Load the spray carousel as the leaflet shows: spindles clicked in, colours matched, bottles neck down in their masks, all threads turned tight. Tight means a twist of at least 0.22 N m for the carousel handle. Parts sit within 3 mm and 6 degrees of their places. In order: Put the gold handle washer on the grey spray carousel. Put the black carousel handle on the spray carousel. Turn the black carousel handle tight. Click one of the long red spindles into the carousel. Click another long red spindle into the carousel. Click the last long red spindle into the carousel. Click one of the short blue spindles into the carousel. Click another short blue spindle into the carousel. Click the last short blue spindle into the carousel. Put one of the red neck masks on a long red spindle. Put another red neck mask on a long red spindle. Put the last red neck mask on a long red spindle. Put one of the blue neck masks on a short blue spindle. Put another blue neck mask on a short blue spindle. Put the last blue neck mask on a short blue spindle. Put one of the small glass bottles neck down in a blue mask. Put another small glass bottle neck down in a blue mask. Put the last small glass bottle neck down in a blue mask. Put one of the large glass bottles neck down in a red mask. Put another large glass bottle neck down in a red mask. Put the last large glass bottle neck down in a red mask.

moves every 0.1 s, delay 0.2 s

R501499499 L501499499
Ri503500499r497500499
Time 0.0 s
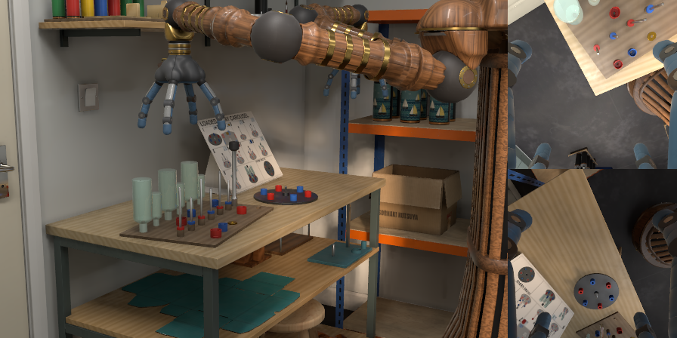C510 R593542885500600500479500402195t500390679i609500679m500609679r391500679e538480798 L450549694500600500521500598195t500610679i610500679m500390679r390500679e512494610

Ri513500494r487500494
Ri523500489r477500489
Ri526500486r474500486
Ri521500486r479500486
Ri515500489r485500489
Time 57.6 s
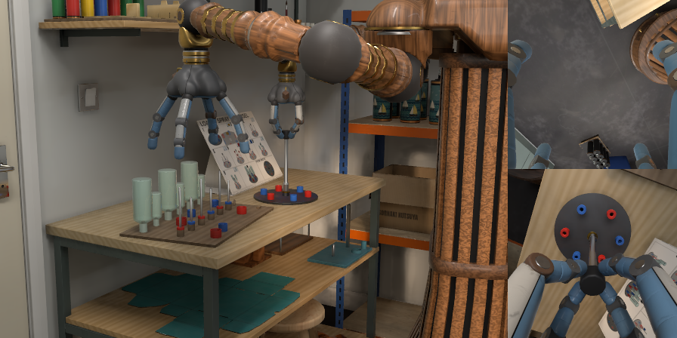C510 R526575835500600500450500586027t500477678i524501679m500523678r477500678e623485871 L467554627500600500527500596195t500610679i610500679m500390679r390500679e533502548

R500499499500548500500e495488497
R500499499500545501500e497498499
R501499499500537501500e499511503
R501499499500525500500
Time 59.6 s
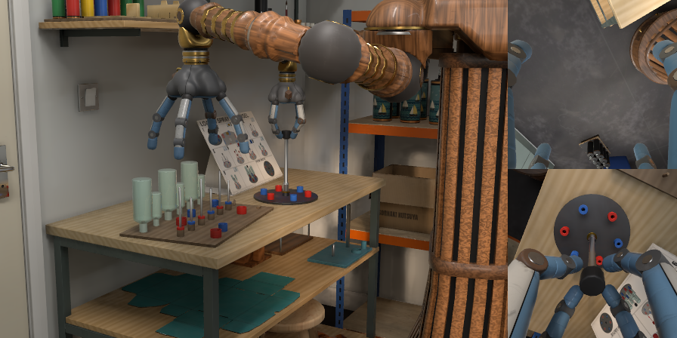C510 R526574835499600500418499557044t500468679i532500678m500532678r467500678e623495874 L467554627500600500527500596195t500610679i610500679m500390679r390500679e533501548

R501500500500454500500
R501499500501454500500
R501499500501454500500e496508501
R501499500500454500500
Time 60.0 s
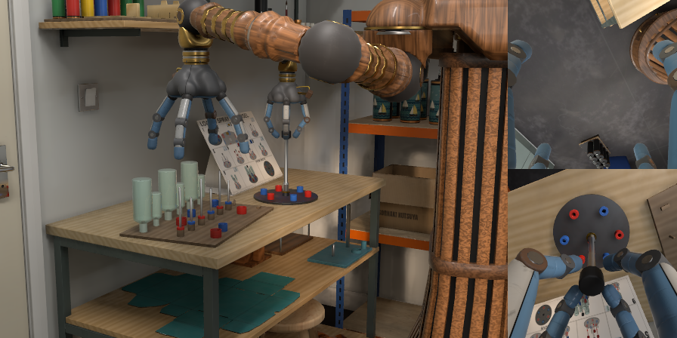C510 R526575835499600500401499489044t500468679i533500679m500533679r468500679e624500875 L467554627500600500527500596195t500610679i610500679m500390679r390500679e533501548

R501500500500453500500e497508501
R501500500500453500500
R501500499500454500500e496507501
R501499499500454500500
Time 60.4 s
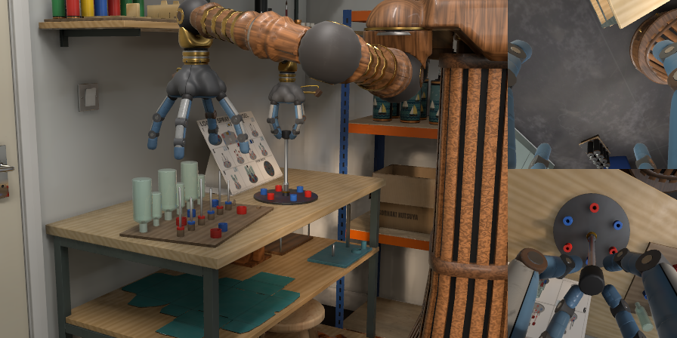C510 R526574835499600499432499427044t500468679i533500679m500532679r468500679e624503875 L467554627500600500527500596195t500610679i610500679m500390679r390500679e533501548

R501499500501454500500
R501500500501454500500e496507501
R501500500500453500500
R501499500500453500500e498506501
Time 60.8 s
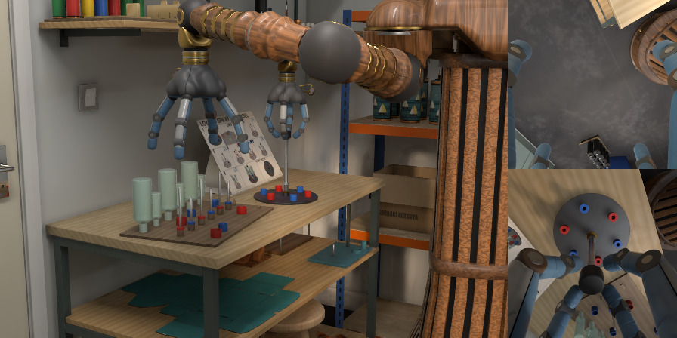C510 R526575835500600499496499400044t500468679i533500679m500532679r468500679e623507875 L467554627500600500527500596195t500610679i610500679m500390679r390500679e533502548

R501499500500454500500
R501499499500454500500e497506501
R501500499500454500500
R501499500500453500500e498505501
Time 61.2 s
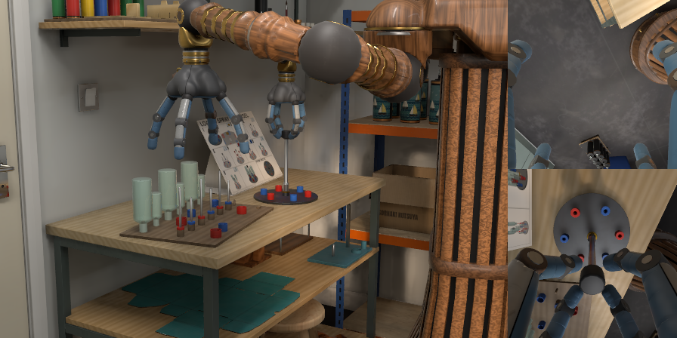C510 R526574835500600499562499422044t500468679i533500679m500532679r468500679e622510876 L467554627500600500527500596195t500610679i610500679m500390679r390500679e533502548

R501499500500455500500
R501499500500462500500
R501500499500470501500e498504500
R501500500500483501500
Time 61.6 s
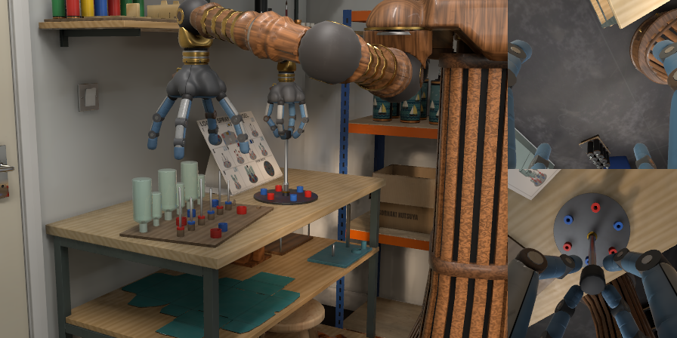C510 R526574835501600500597499477044t500468679i533500679m500532679r468500679e622513876 L467554627500600500527500596195t500610679i610500679m500390679r390500679e533502548

hold
hold
Rt500502501i497500500m500497500r503500500
Rt500504501i494500500m500494500r506500500
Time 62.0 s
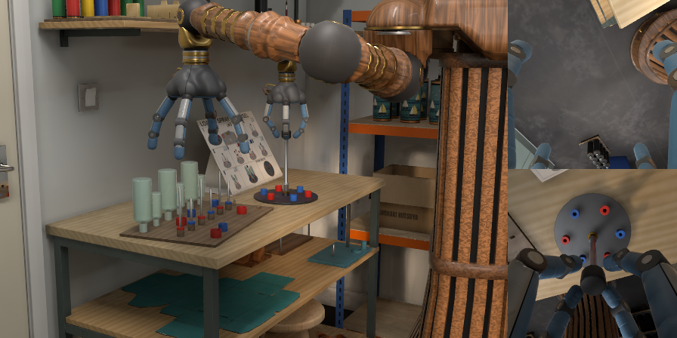C510 R526575835500600500600500492044t500468679i533500679m500532679r468500679e622513876 L467554627500600500527500596195t500610679i610500679m500390679r390500679e533501548

Rt500505500
Rt500506500i494500500m499494500r506500500
Rt500506500i494500500m499494500r506500500
Rt500506500i494500500m500494500r506500500
Rt500501499i499500499m500499499r503500499
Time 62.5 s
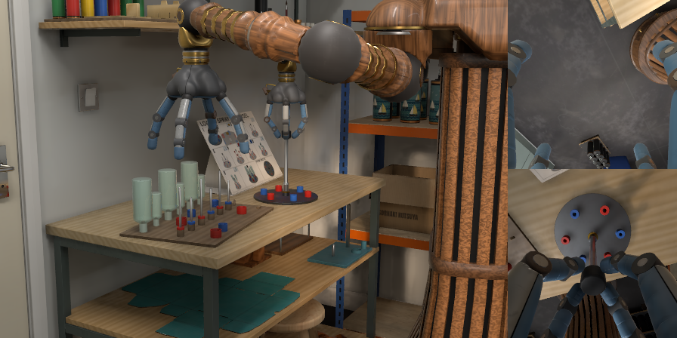C510 R526575835500600500600500491032t500474679i527500680m500526679r474500679e622513876 L467554627500600500527500596195t500610679i610500679m500390679r390500679e533501548

Rt500508495i488500494m500488494r511499494
Rt500515492i478500488m500479488r520500489
Rr519500489
R501499499500502500500i480500489
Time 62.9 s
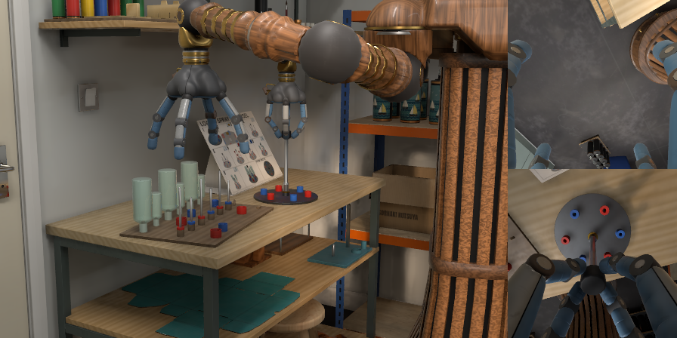C510 R526575835500600500600500491029t500476679i525500680m500524679r477500679e622513876 L467554627500600500527500596195t500610679i610500679m500390679r390500679e533501548

R501499499500512500500t500513493
R502499499500523500500
R502499499500535500500t500514492i479500488m500479488r519499489e497493499
R501499499500543500500t500517491i475500486m500476486r523499487
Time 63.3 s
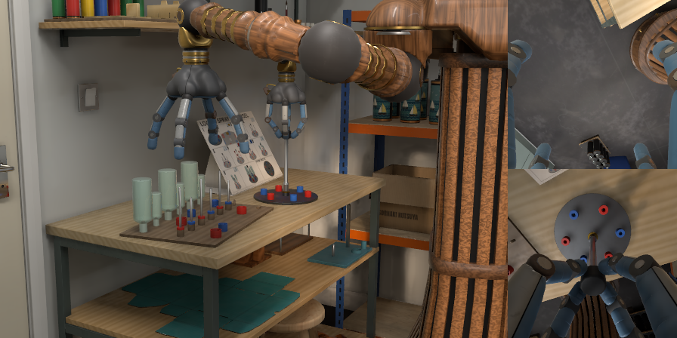C510 R526575835500600500598500479027t500477679i525500679m500524679r477501679e622513876 L467554627500600500527500596195t500610679i610500679m500390679r390500679e533501548

R501499499500546500500t500519490i473500484m500474485r525499485
R502499499500547500500m499474485e499493500
R502498499500547500500
R502499499500547500500i473501484e500492500
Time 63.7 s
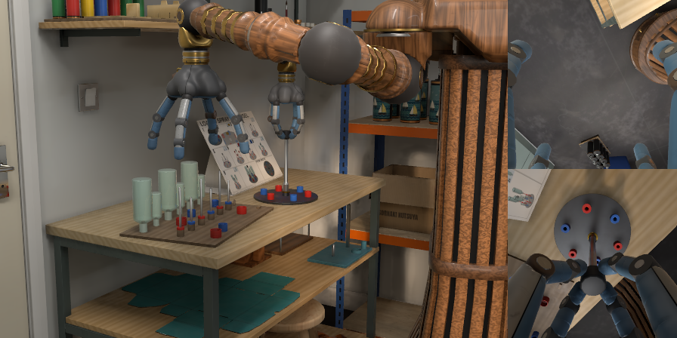C510 R526575835500600500565500424027t500477679i524500679m501524679r478501678e622510876 L467554627500600500527500596195t500610679i610500679m500390679r390500679e533502548

R502499499499547500500
R502499499499547500500e498493499
R502499498500547500500
R502499498500546500500e498490499
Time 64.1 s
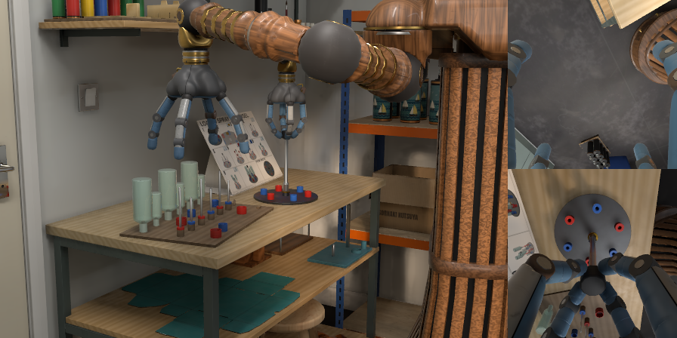C510 R526575835500600500499500400027t500477679i524500679m500523679r477500678e623507875 L467554627500600500527500596195t500610679i610500679m500390679r390500679e533501548

R502499498499546500500
R502499498499547500500
R501499498500547500500e499492500
R501499498500546500500
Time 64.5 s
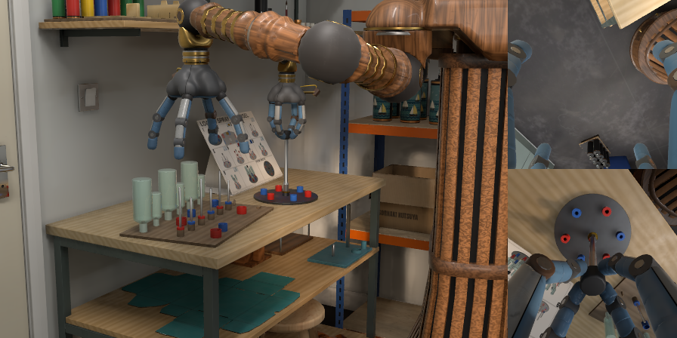C510 R526575835500600500434500425027t500477679i524500679m500523679r477500679e623504875 L467554627500600500527500596195t500610679i610500679m500390679r390500679e533502548

R501499498500546500500e498489499
R501499498500547501500
R501499498500547501500e500491499
R501499498499547501500
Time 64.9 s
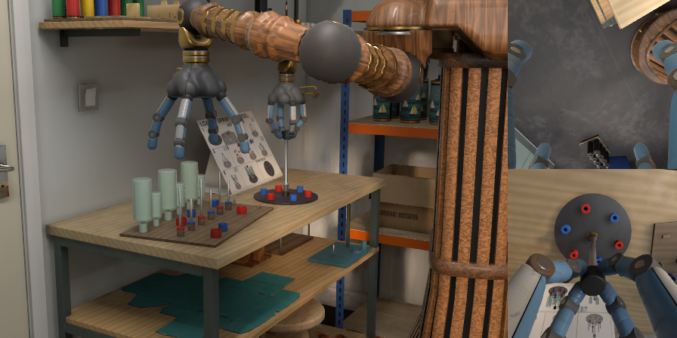C510 R526575835500600501401500486027t500477679i524500679m500524679r477500679e623499874 L467554627500600500527500596195t500610679i610500679m500390679r390500679e533502548

R501499498499546500500e498491499
R501499498500546500500
R500499498500547500500e496488498
R500499498500547501500
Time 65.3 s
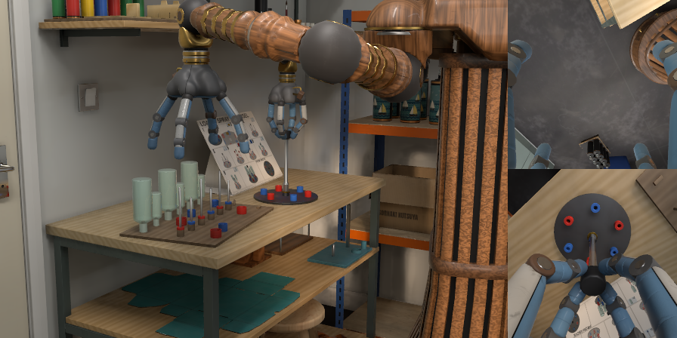C510 R527575835500600500416500554027t500477679i524500679m500524679r477501679e623495874 L467553627500600500527500596195t500610679i610500679m500390679r390500679e533501548

R500499499500546501500
R501499499500546501500e497488497
R500499499500547500500
R500499499500547500500
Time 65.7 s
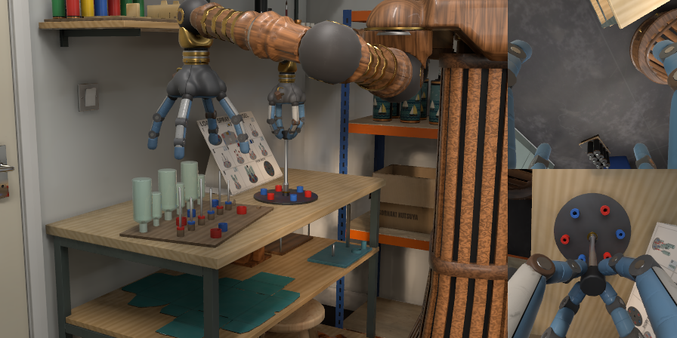C510 R527575835500600501472500596027t500477679i524500679m500524679r477501679e623490873 L467554627500600500527500596195t500610679i610500679m500390679r390500679e533502548

R501499499500542501500e498489497
R501499499500534501500
R501499499500522500500
hold
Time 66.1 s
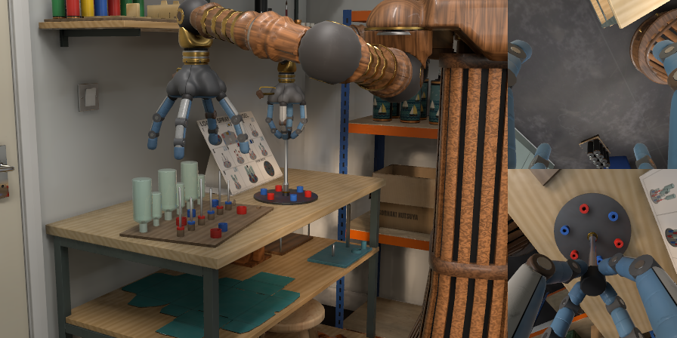C510 R526575835500600501537499593027t500477679i524500679m500524679r477501678e622485871 L467554627500600500527500596195t500610679i610500679m500390679r390500679e533501548

hold
R501498499500498500500t500517490i474500485m500475485r524499486
R501499499500488500500t500508496i487500494m500487494r512499494
R501499499500476500500t500499500i500499500m501500500r500501500
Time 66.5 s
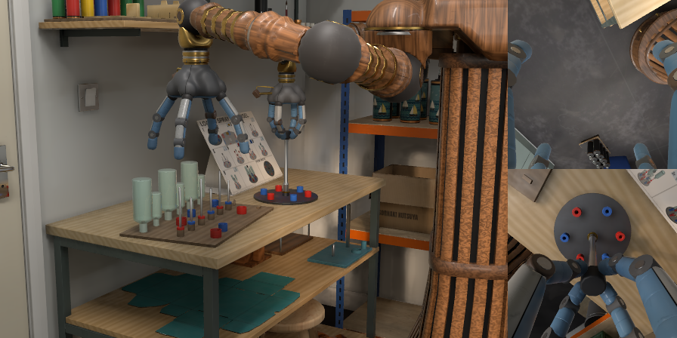C510 R526575835501600500549499587027t500477679i524501679m500524679r477501678e622485871 L467554627500600500527500596195t500610679i610500679m500390679r390500679e533502548

R501499500500464500500i501500500m500501500r499500500e498507502
R501499500500456500500t500499500i501500500m500501500r499500500
R501499499500454500500t500498499i502500499m501501499r499500499
R501500500500454500500t500497499i503499499m501502499r498500499e499513503
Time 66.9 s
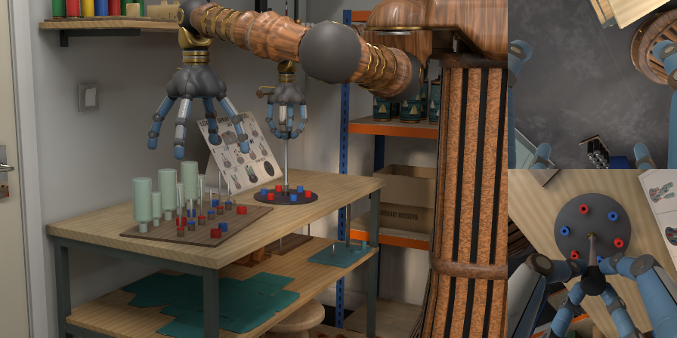C510 R526575835500600501509499600031t500475679i526501680m499526680r475500679e622488872 L467554627500600500527500596195t500610679i610500679m500390679r390500679e533501548

R500500500500453500500t500493500i507499499m501506499r492500499
R501499500500453500500i505499500r492500500e498510502
R501499499500453500500m500504500r495500500
R501499500500454500500e498510502
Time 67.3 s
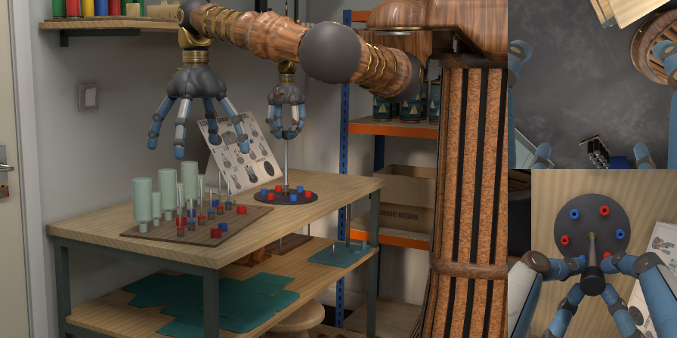C510 R526575835500600501441499581040t500470678i530500678m500530679r471500678e623494873 L467554627500600500527500596195t500610679i610500679m500390679r390500679e533502548

R501500500500454500500
R501500500500454500500e498510502
R501500500500453500500
R501499500500453500500e497507501
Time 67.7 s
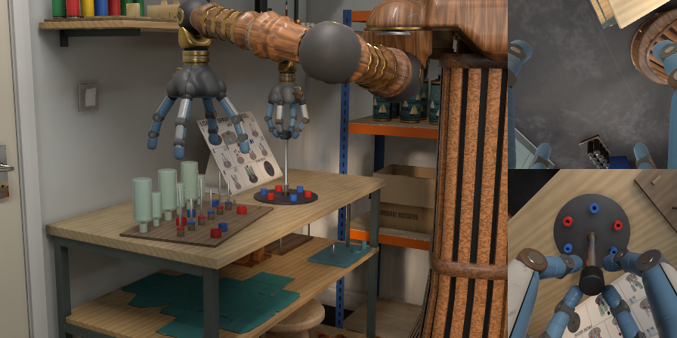C510 R526575835499600500403499523044t500468679i532500679m500532679r467500678e624498874 L467554627500600500527500596195t500610679i610500679m500390679r390500679e533501548

R501500499500454500500
R501499499501454500500
R501499500501453500500e495508501
R501500500500453500500
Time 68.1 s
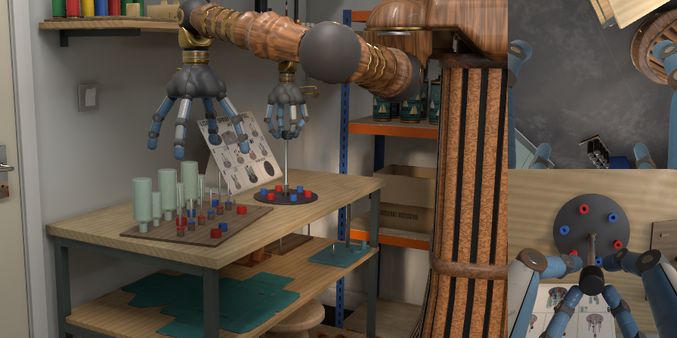C510 R526575835499600499411499454044t500468679i532500679m500532679r467500678e623503875 L467554627500600500527500596195t500610679i610500679m500390679r390500679e533502548

R501500500500454500500e497507501
R502500500500454500500
R501499500500454500500e497507501
R501499499500454500500
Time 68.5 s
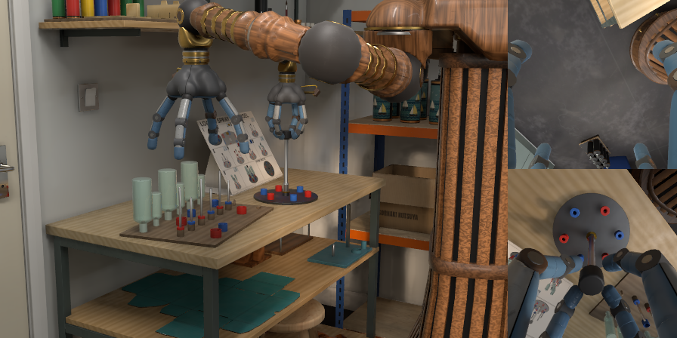C510 R526575835500600499463499407044t500468679i532500679m500532679r467500678e623506875 L467554627500600500527500596195t500610679i610500679m500390679r390500679e533501548

R501499499501453500500e497504501
R501500500501453500500
R501500500500454500500
R501499499500454500500e498506501
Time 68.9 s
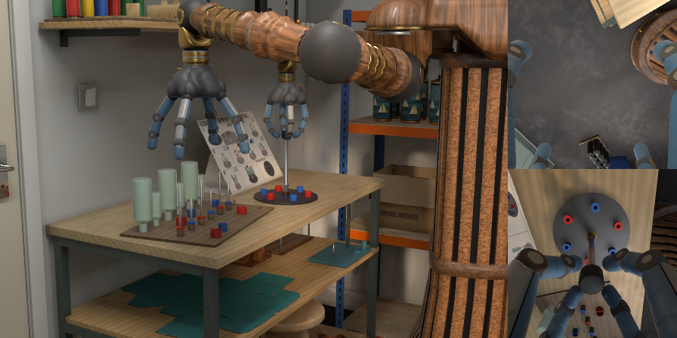C510 R526575835500600500533500406044t500468679i532500679m500532679r467500678e622509876 L467554627500600500527500596195t500610679i610500679m500390679r390500679e533502548

R501499500500454500500
R501499500500454500500e496504500
R501500499500458500500
R501499499500466500500
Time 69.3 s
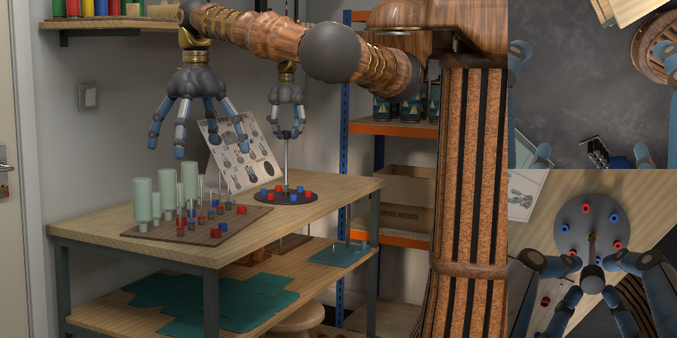C510 R526575835501600500587499450044t500468679i532500679m500532679r467500678e622511876 L467554627500600500527500596195t500610679i610500679m500390679r390500679e533502548

R501499500500478500500e499502501
R501500500500491500500
hold
hold
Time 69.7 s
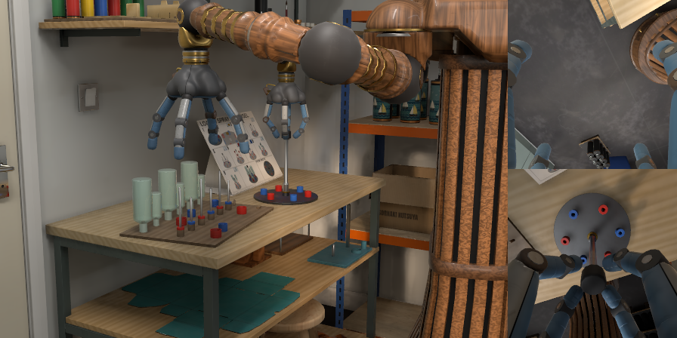C510 R526575835501600500600499492044t500468679i532500679m500532679r467500678e622512876 L467553627500600500527500596195t500610679i610500679m500390679r390500679e533501548

hold
hold
Rt500503500i497500500m500497500r502500500
Rt500505500i496500500m500495500r504500500
Ri496500500
